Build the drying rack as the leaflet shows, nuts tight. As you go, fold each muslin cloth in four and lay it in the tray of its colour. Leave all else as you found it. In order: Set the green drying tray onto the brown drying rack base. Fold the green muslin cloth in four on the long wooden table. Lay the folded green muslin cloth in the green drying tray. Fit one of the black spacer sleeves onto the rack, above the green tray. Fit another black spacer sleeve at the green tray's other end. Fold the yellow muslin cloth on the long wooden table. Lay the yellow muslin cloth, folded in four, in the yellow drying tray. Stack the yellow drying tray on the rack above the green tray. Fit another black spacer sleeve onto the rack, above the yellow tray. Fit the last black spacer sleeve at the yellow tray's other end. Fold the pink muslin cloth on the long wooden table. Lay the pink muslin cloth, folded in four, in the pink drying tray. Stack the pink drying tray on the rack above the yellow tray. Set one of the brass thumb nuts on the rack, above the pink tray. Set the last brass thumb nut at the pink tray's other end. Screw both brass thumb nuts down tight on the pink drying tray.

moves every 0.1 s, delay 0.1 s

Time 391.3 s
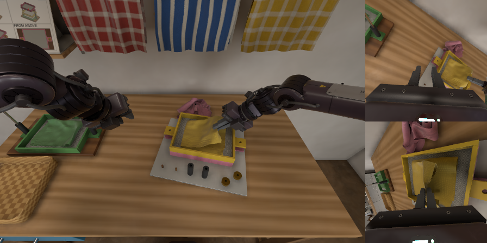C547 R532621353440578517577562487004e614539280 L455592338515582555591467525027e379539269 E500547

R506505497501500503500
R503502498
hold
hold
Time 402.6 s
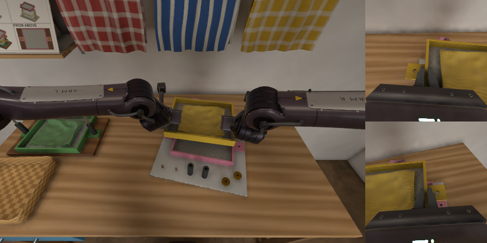C547 R548613355513567573599500483008e607537287 L488613365512568573599500483008e408544298 E500547

R484472515501496500500e491487504 L484473506500496500500
R483475517501496500500 L483475507500495500500
R480479519500495500500 L481479509500495500500
R479483520500495500500 L479483509500494500500
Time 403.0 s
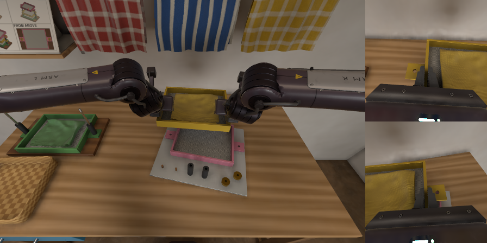C547 R541601363507567574600500491008e603532288 L480601369507567574600500491008e405540296 E500547

R479485520501495500500 L480485509500494500500
R481487518501495501500 L482487508500495500500e498493497
R485490514501496501500 L486490506500496500500
R489492509501497500500 L490492504500497500500
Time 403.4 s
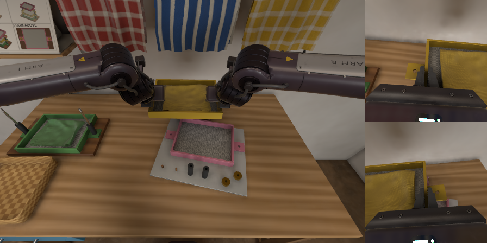C547 R533595372501567574600500498008e599530291 L471595373501567574600500498008e403537293 E500547

R494495504 L495495501
hold
L501499499
hold
hold
